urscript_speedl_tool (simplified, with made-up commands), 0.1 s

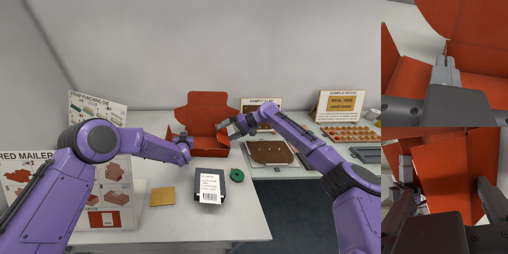R 173 511 521, -75 66 8, 66 75 -2, 94. L -30 548 553, 4 33 94, 100 1 -5, 2. Base. Head -2 42. Camera 621, 0 67 74, 100 0 0

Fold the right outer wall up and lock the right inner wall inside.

right: speedl(in_tool([-0.001, 0.061, 0.014, -0.01, -0.12, 0.00]), a=5)
right: rq_move(0)
left: speedl(in_tool([0.000, 0.000, 0.000, 0.00, 0.00, 0.00]), a=5)
left: rq_move(255)
set_base([0.000, 0.000, 0.00])
set_head([0.00, 0.00])
